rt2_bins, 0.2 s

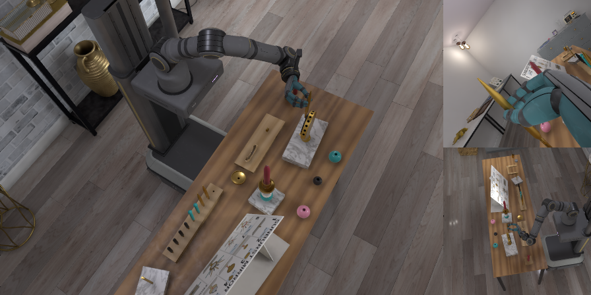R 606 72 1053, 97 -23 1, -23 -97 3, 8, tips 13 30 105, 19 51 106, 3 50 105. Base. Camera 851 -629 2103, -33 34 -88, 83 55 -10

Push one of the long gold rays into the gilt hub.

0 134 139 123 127 126 130 255 128 128 128 128 128 128 128 128 128 128 128 128
